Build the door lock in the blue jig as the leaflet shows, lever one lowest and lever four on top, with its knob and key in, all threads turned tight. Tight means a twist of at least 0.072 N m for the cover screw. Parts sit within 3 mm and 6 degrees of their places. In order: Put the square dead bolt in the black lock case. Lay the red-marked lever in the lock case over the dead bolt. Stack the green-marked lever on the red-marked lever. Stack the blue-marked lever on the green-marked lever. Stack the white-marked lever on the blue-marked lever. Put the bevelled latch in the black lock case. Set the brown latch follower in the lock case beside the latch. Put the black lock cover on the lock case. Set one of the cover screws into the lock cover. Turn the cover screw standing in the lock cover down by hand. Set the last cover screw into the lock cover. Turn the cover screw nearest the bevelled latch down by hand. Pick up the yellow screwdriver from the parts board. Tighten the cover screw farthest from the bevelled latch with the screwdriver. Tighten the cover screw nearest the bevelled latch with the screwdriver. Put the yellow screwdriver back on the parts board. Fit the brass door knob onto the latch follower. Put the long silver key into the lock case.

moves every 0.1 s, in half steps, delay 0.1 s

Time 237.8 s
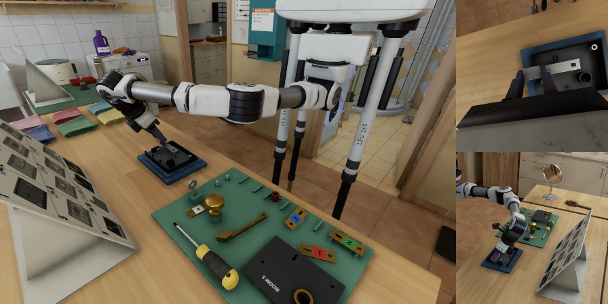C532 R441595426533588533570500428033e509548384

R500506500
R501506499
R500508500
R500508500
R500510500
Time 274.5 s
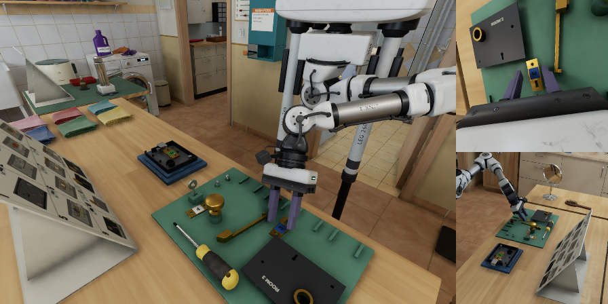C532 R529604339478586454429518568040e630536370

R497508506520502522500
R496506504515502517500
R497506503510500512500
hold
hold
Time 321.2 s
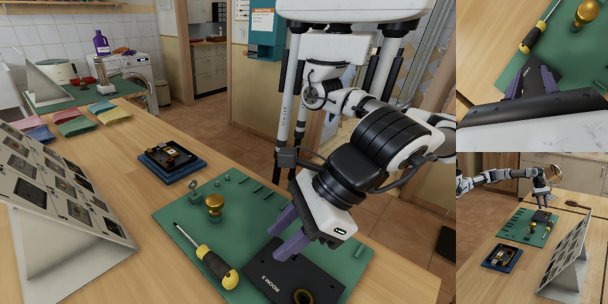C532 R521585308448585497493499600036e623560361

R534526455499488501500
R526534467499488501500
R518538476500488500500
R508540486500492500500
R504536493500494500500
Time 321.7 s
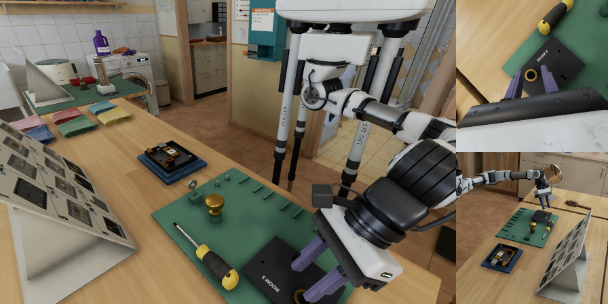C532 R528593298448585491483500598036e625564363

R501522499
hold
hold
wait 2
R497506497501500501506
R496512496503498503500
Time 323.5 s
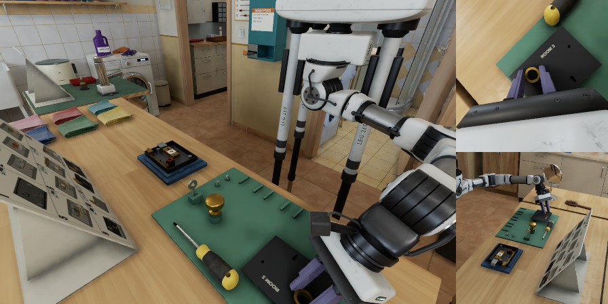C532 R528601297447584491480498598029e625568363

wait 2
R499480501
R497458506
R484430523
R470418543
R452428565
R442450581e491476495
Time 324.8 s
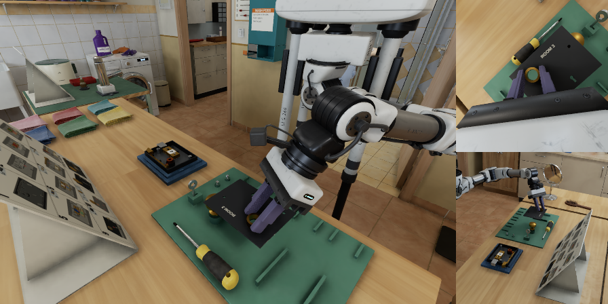C532 R506581327447584491480498598029e619555360

R431496592
R431498592
R432496595
R432498595
R433496594
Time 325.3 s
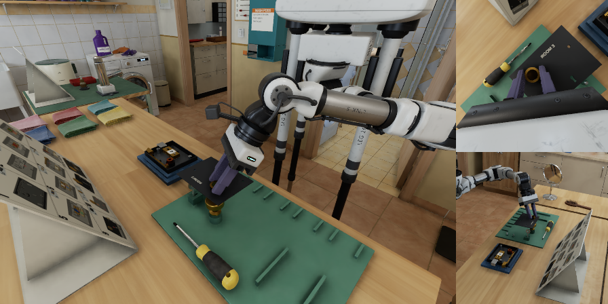C532 R488581351448585491480499598029e606548355

R431498592
R433498594500500503500
R433498594e412480491
R433496591e409482494
R438498585
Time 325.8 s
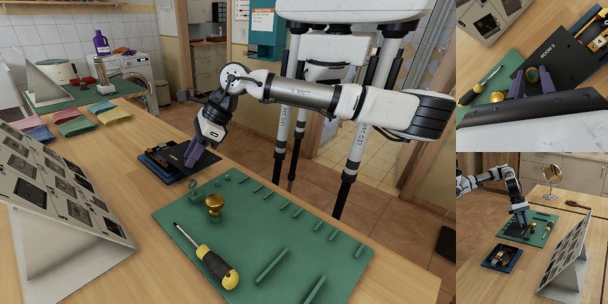C532 R470581376447584490480499598029e584541352

R445502578
R452506568
R458510559
R464516549
R471522542
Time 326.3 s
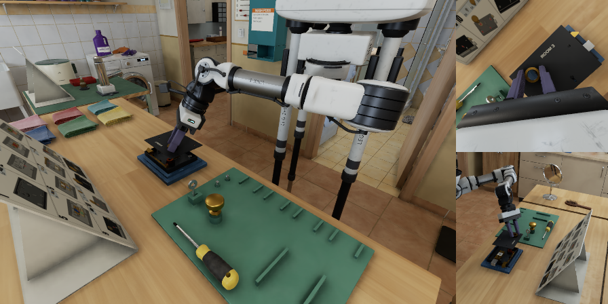C532 R457583394447584490480499598029e565538354

R478528532
R485534522
R492536512
R497532506
R500518503
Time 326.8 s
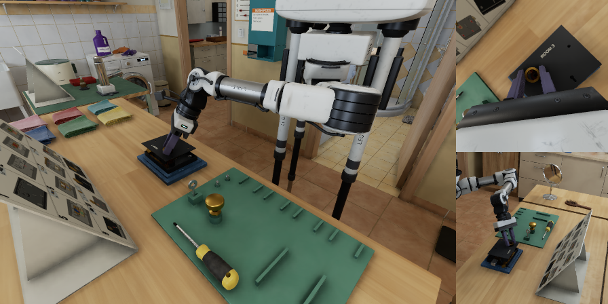C532 R452592400447584490480499598029e558541354

hold
hold
hold
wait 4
R503498503503502497500
R503500503
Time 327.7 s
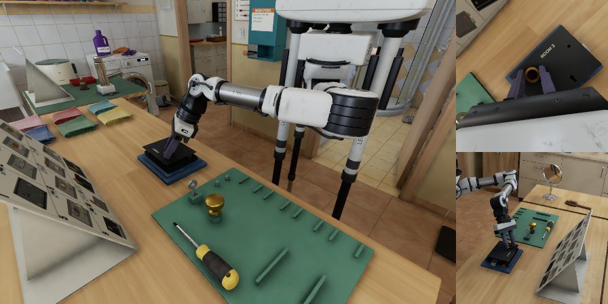C532 R453594400448585491481498598029e558542354

R501506501
R500510500
R500510500
R501508501
R501508501
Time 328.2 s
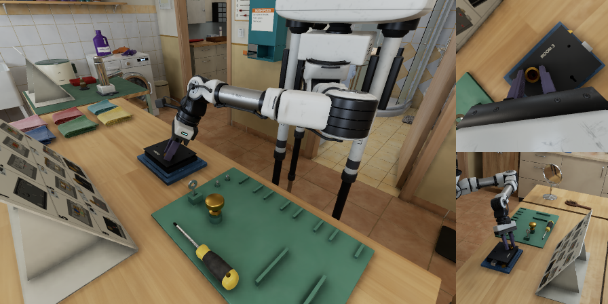C532 R453596400448585492481498598029e558543354

R501506501
R500506500
hold
hold
hold
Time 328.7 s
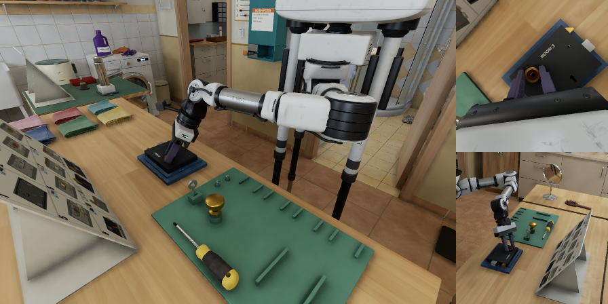C532 R453598400448585492481498598029e558544354

R500500500500500500513
hold
hold
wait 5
R500484500
R504468498500494497500
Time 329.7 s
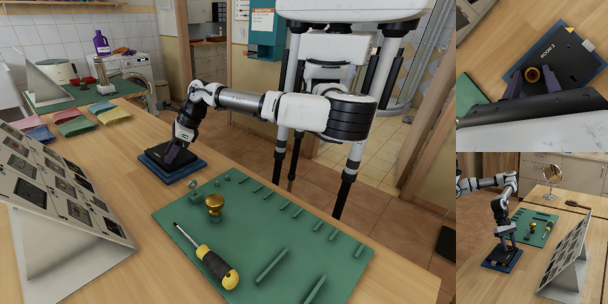C532 R453598400448585492481498598042e558543354

R519462485503478491500
R538466475504460484500
R554476463508446480500
R563486458511440477500
R570494453514438477500
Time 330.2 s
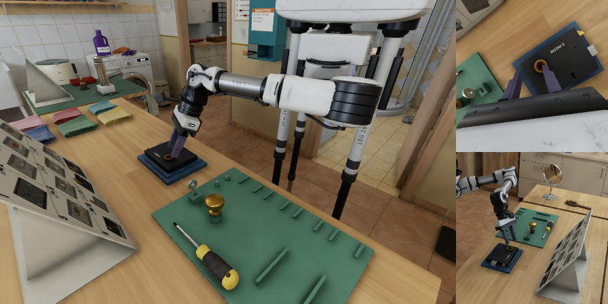C532 R461590394463591482452498588042e560534356

R571500454515438478500
R570502456518440481500
R568506457519440483500
R566508460519442485500
R560510466520446488500
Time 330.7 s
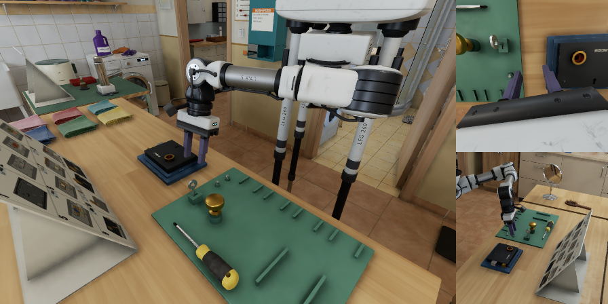C532 R479590383489598484413498549042e569532355

R550514471517452491500
R543518475515458493500
R532522481513464495500
R522526488513470498500
R511528494510480498500
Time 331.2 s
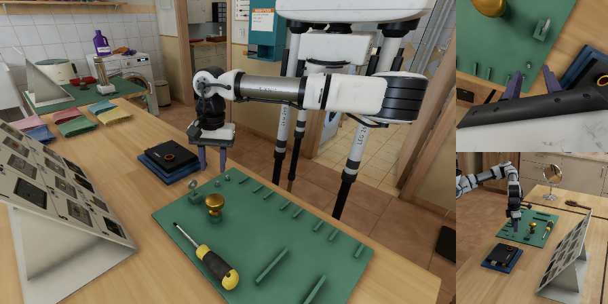C532 R491594376499600496401500511042e578536353

R504524498506488500500
R500514500501494499500
hold
R500500500500500500500
hold
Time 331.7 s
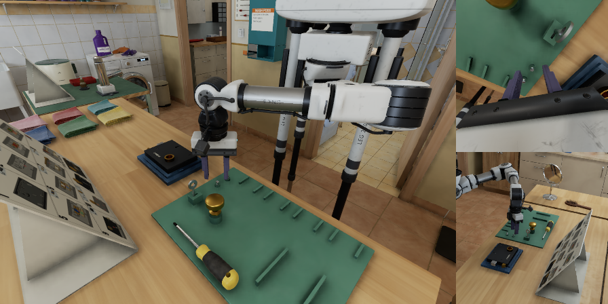C532 R491598376500600500400500503042e579538353

hold
R502510507500500500478
R503520511500498500500
R502526507
R500526503
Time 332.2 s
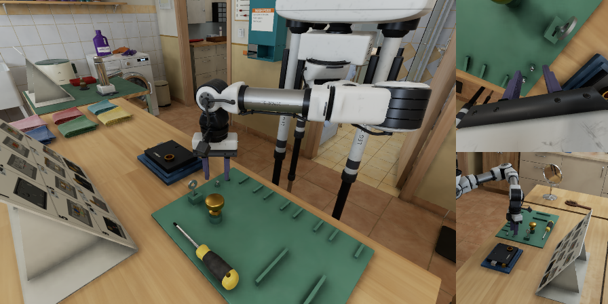C532 R492601377500600500400500502032e579539352

R500518500
R500506500
hold
hold
R500500500500500500480
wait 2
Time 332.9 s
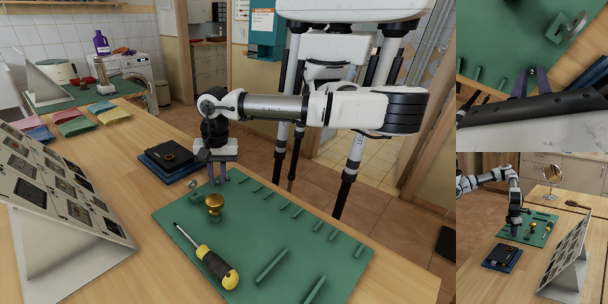C532 R492604377500600500400500502020e579540352

hold
hold
hold
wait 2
R500480500500498500500
R494456506500494500500
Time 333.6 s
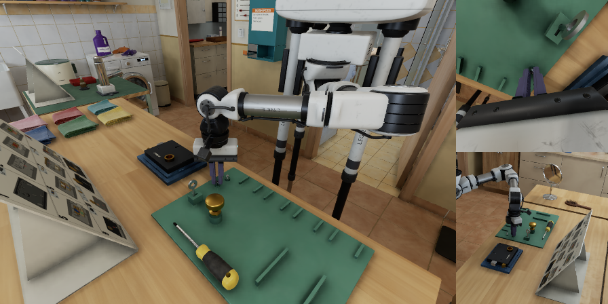C532 R492604378500600500400500502008e579539352

R479438527500484500500e473470508
R460436553500474500500e447464513
R446450571500470500500e425464517
R440470578500470500500e417470520
R444488573500474500500
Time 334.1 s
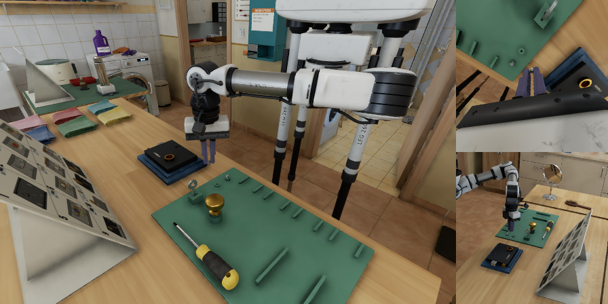C532 R483590389500600500401500483008e565531356

R449498565500478500500
R457502556500480500500
R464504546500484500500
R473508535500488503500
R479514527500490503500
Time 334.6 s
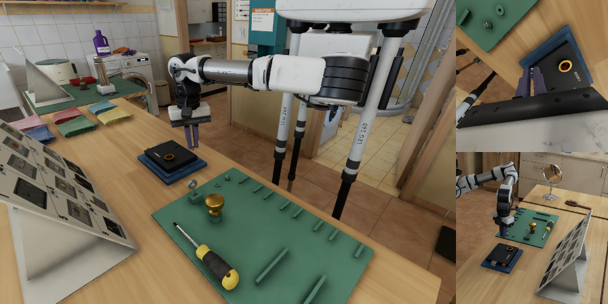C532 R471589404501600500406501465008e550528361

R488520516500492500500
R493524507500494500500
R499516501
hold
hold
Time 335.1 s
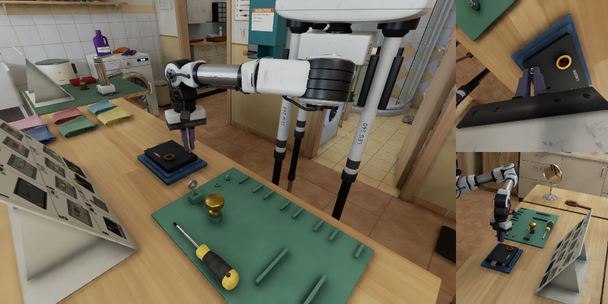C532 R469594407500600500408500460008e547529361

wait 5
R497500500
R496502499
R499508499
R500512500
R500512500
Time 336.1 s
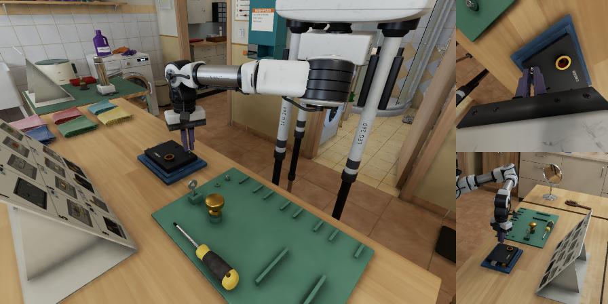C532 R469595406500600500408500460008e547529361

R500510500
R500510500
R500512500
R500512500
R500510500
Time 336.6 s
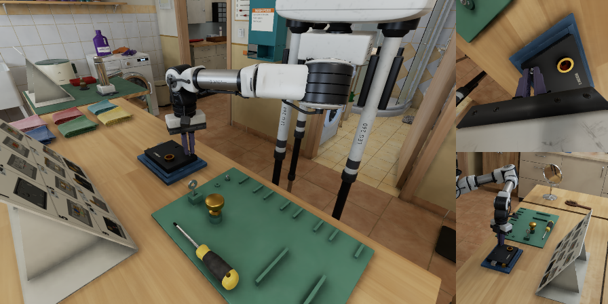C532 R469598406500600500408500460008e547531361

R500506500
R500500500
hold
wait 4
R500500500500544500500
R500500500501588499500
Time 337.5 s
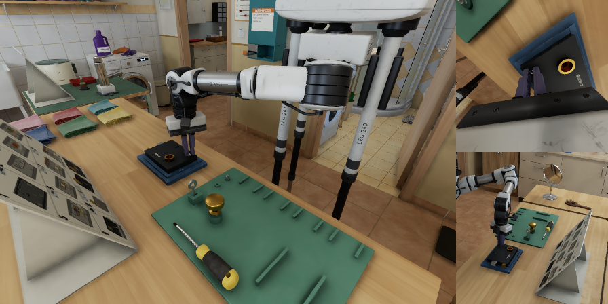C532 R469598406500600500407500463008e547532361

R500500500501608499500
R500500500500610500500
R499500499500610500500
R499500499500610500500
R499500499500610500500e497528494
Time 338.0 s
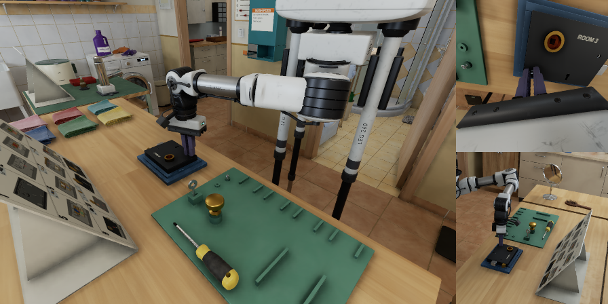C532 R469598406500600500417500556008e546538359

R499500499500610500500
R497500500500610500500
R497500500500610500500
R497500500500612500500
R497500500500612500500
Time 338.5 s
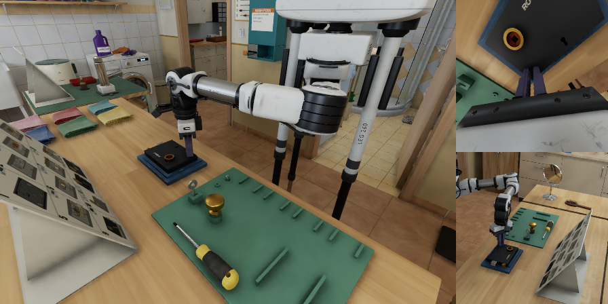C532 R469598406500600500501500600008e545543358

R497500500503610500500e497524497
R499500501503610500500
R499500501500610500500
R499500501500610500500
R499500501501610499500
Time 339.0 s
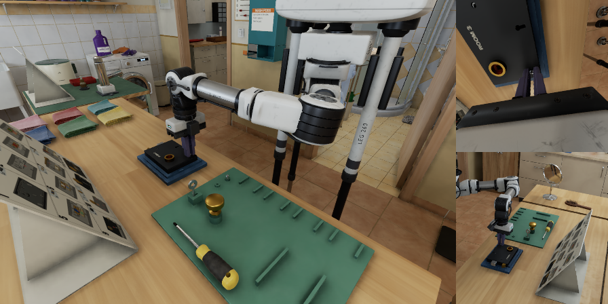C532 R469598406500600500585500553008e545548358

R499500501501612499500
R500500503500612500500e499518499
R500500503500610500500
R500500503501610499500
R501500501501610499500
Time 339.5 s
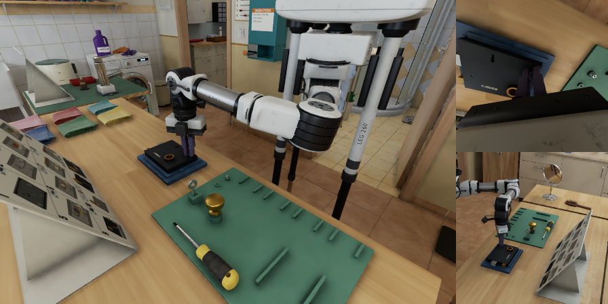C532 R469598406500600499591500457008e544551358

R501500501501610499500
R501500501501610499500
R501500501500612497500e503482500
R501500501499604499500
R501500501500566500500
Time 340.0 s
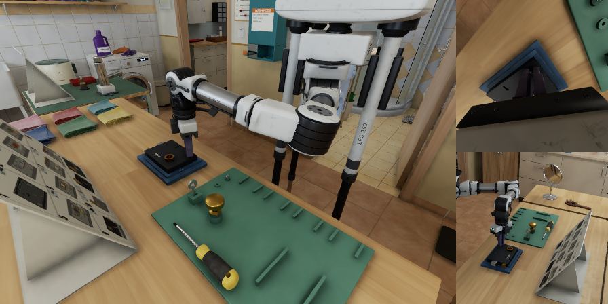C532 R469599406500600500513500401008e544550358

R503500500501526499500
hold
hold
R503500500499498499510
R503500500499498499506
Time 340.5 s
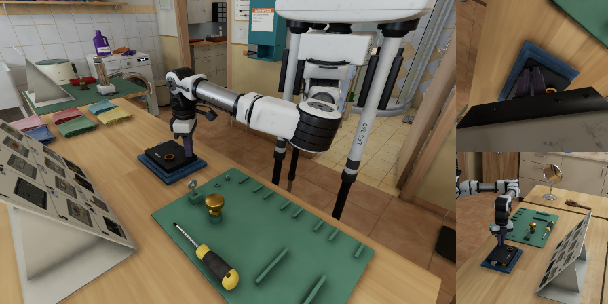C532 R469599406500600500493500400008e544551358

hold
R503500500500500500500
R500500500500492500500
R499500499500454500500
R500500500500412500500
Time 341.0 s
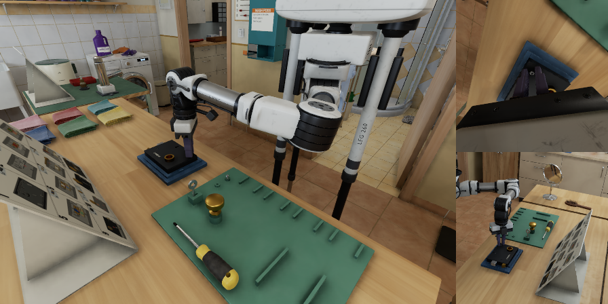C532 R469599406500600500506500400014e544550358

R500500500500388500500
R500500500500384500500
R499500501499384501500
R500500500499384501500
R500500500501384501500
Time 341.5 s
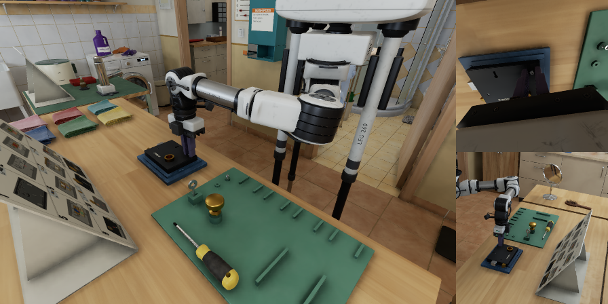C532 R469599406500600499589499454014e545545358

R500500500501384501500
R500500500500384500500
R500500500499384501500
R500500500499384501500
R500498500500386500500
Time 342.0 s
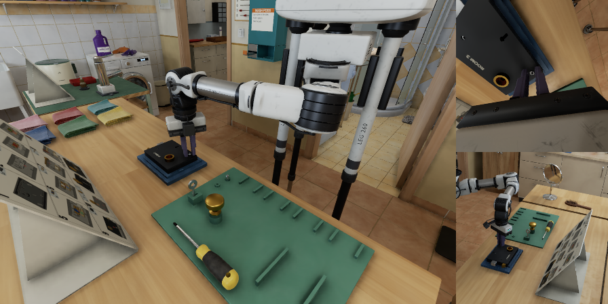C532 R469599406500600500584500554014e546540359

R500500500500386500500e504484501
R499500501499384501500
R499500501499384501500
R500498500501384501500
R500500500501384501500
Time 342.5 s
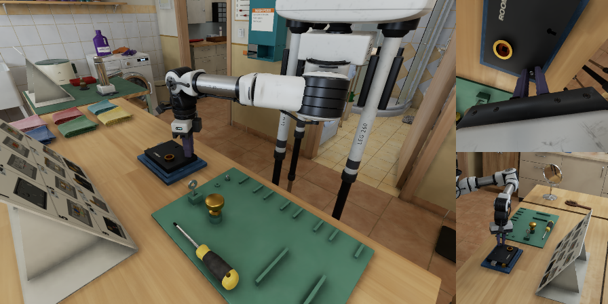C532 R469599406500600500496500600014e546534360

R500500500499384501500
R499500501499384501500
R500500500500384500500e500492503
R501500499500384500500e500506497
R500500500500384500500
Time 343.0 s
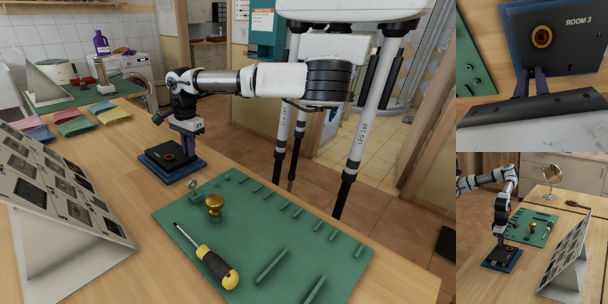C532 R469599406500600500411500546014e547530361

R500500500499384501500e500506497
R501500501499392501500
R500500500500432500500e503504497
R500500500500474500500
R500500500
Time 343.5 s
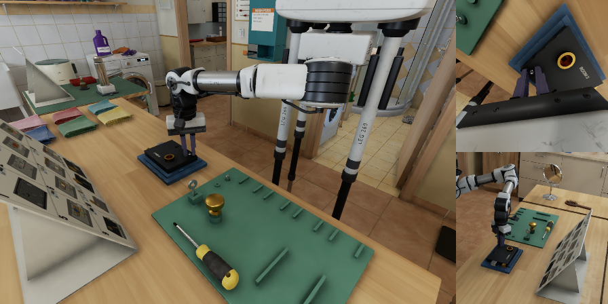C532 R469599406500600500403500476014e547530361

hold
R500500500500500500486
R500500500
hold
hold
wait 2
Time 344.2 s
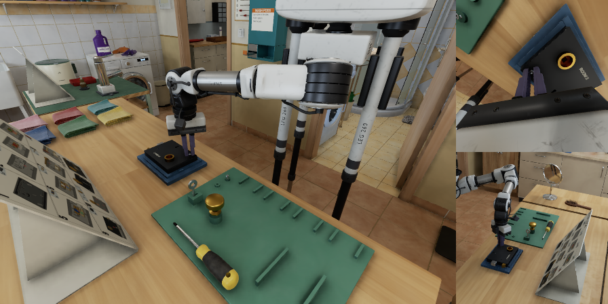C532 R469599406500600500403500476008e547530361

R500500500500508500500
R500500500500546500500
R500500500500588500500
R500500500501610499500
R499500499501616499500
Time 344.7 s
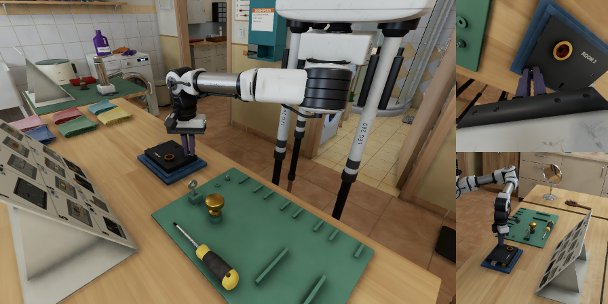C532 R469599406500600500404500528008e546534360

R499500499500616500500
R499500499500616500500e498530493
R497500500500616500500
R497500500500616500500
R497500500501616501500
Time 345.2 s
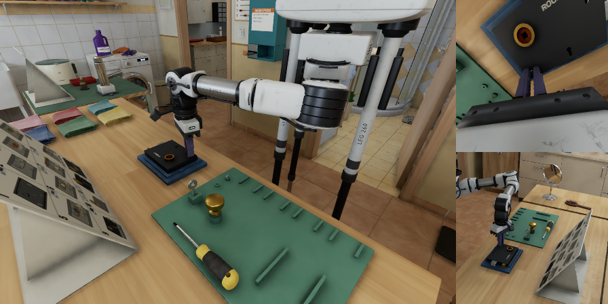C532 R469599406501600499476501597008e546540359

R497500500503616500500
R497500500501616499500
R497500500500616500500
R499500501501616501500
R499500501501616501500e497526497
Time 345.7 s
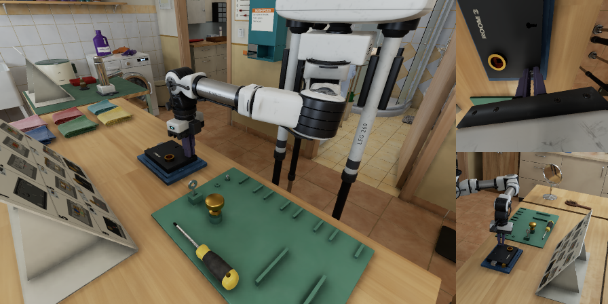C532 R469599406500600500572500569008e545545358

R499500501501616499500
R499500501501616499500
R500500503501616499500
R500500503500616500500
R500500503501616499500
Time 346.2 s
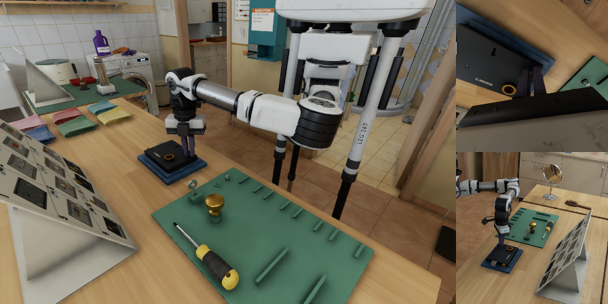C532 R469599406500600499596500472008e544550358

R500500503501616499500
R501500501501616499500
R501500501501616499500e497516500
R501500501501616499500
R501500501501608499500
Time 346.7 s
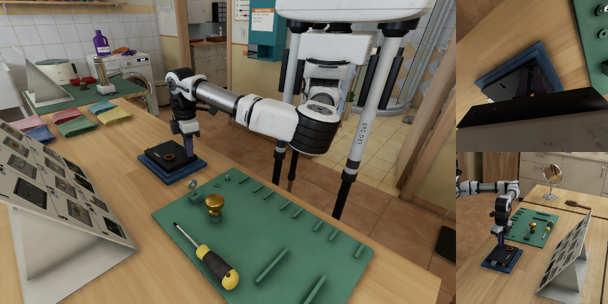C532 R468599406500600500524500403008e544553358

R503500500500568500500
R503500500500526500500
hold
hold
R503500500499500499510
R503500500499500499506
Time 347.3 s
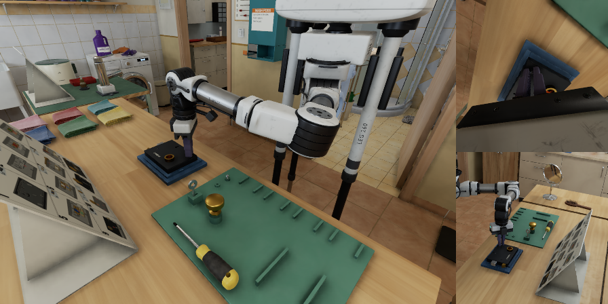C532 R468599406499600500494500400008e544554358

hold
hold
hold
hold
R500500500500492500500
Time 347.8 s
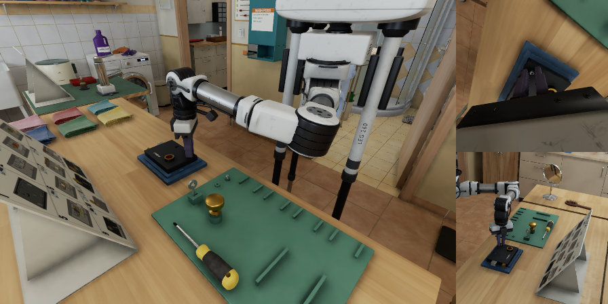C532 R469599406500600500493500400014e544554358

R500500500500454500500
R500500500500410500500
R500500500500388500500e500496500
R500500500500384500500
R500500500499384501500
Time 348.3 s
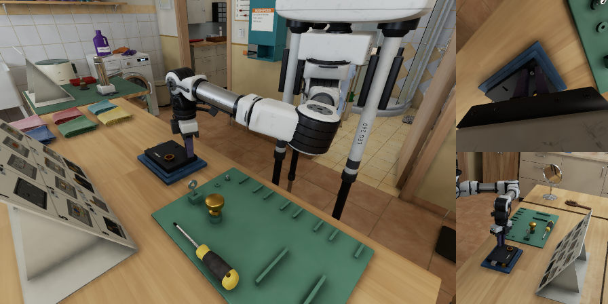C532 R469599406500600500554500416014e544552358

R500500500499384501500
R499500501501386501500
R500500500501384501500
R500500500500384500500
R500500500499384501500
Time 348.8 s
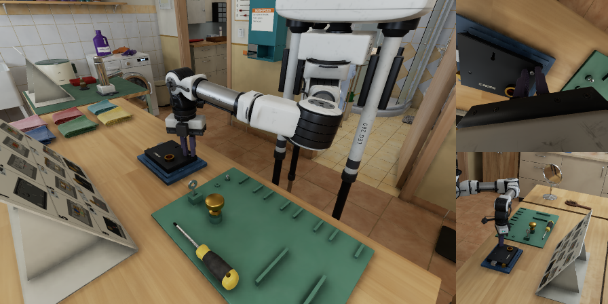C532 R469599406500600500600500505014e545548358

R500500500499384501500e503490500
R500500500500384500500
R499500501501384501500
R499500501499384501500
R500498500499386501500
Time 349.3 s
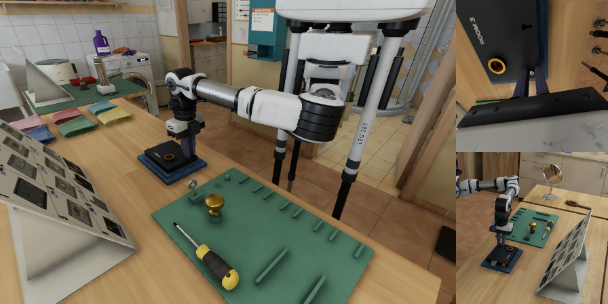C532 R469599406500600500546500589014e545544358

R500498500500386500500
R501500499500384500500
R500500500499384501500
R500500500500384503500
R500500500501384501500e502484504
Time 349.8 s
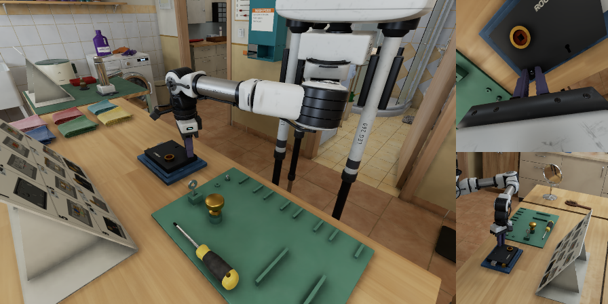C532 R469599406500600499447500585014e546538359

R500500500500384500500
R499500501500384500500
R500498500499384501500
R500500500499392501500
R500500500500432500500
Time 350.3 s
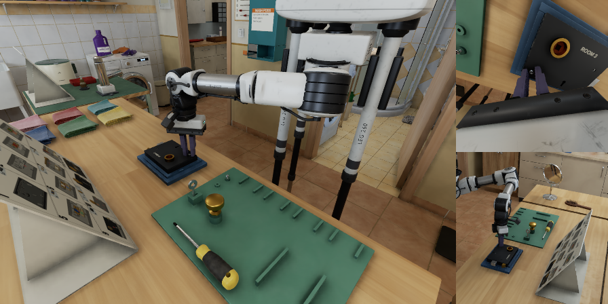C532 R469599406500600499400500496014e547531361

R500500500500474500500
hold
R500500500500500500500
R500500500500500500486
hold
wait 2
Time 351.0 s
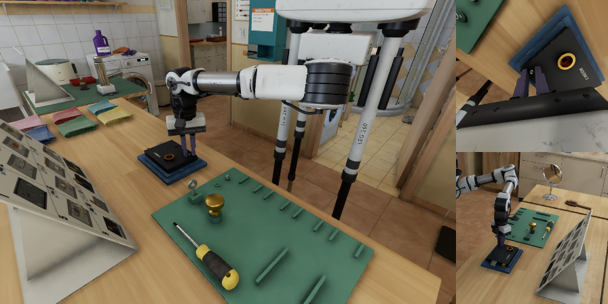C532 R469599406500600499403500476014e547530361

hold
hold
R500500500500508500500
R500500500500546500500
R500500500501588499500
